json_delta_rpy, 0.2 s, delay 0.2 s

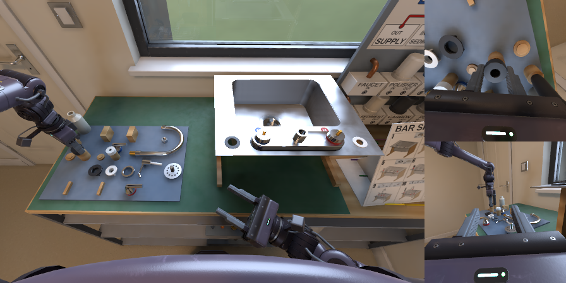R 288 -36 184, 46 86 19, 88 -47 0, 57. L 524 517 76, 0 1 -100, 50 87 0, 38. Base. Head 0 53. Camera 129 2 647, 60 0 -80, 0 -100 0

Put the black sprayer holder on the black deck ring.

{"left": {"position": {"x": -1.5, "y": -8.7, "z": 23.6}, "grip": 0.00}}
